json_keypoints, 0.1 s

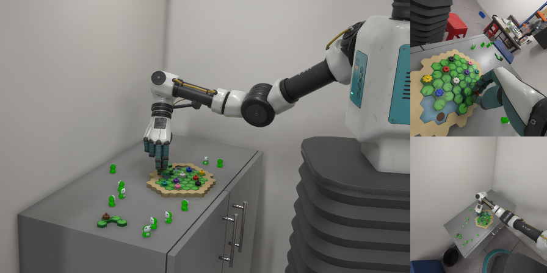R 504 -375 45, 0 0 -100, 1 100 0, 8, tips 16 35 125, 24 57 125, 6 60 126, -10 43 56, -22 42 51. Base. Camera 390 1076 607, 0 -95 -31, -100 -2 7
{"arm": {"points": [504.0, -374.7, 165.3, 504.2, -388.6, 45.3, 504.5, -360.7, 45.3], "thumb": [15.5, 35.4, 124.7], "index": [24.0, 56.7, 125.1], "middle": [6.0, 60.0, 125.6], "ring": [-9.9, 43.1, 56.0], "little": [-21.9, 41.6, 50.5]}, "base": [0.0, 0.0, 0.000]}

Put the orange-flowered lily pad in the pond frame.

{"arm": {"points": [502.5, -375.4, 159.2, 503.7, -385.3, 39.2, 503.5, -365.3, 39.2], "thumb": [16.4, 47.7, 120.7], "index": [23.2, 52.0, 123.8], "middle": [5.7, 51.5, 121.9], "ring": [-10.0, 43.3, 55.9], "little": [-21.5, 41.6, 50.4]}, "base": [0.0, -0.1, 0.000]}
